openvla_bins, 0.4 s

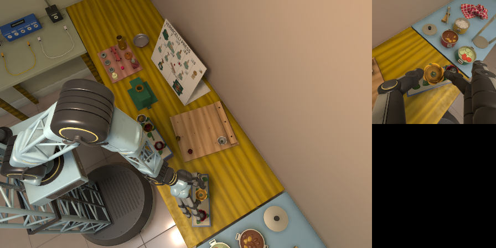R 60 311 1122, 63 50 59, -31 86 -39, 47, tips 0 -37 176, 30 100 175, 0 34 178, -30 97 176. Base. Camera 1401, -4 -39 -92

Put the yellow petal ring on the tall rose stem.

130 110 110 128 128 128 107 128 120 128 128 133 125 128 138 128 128 140 121 128 128 128
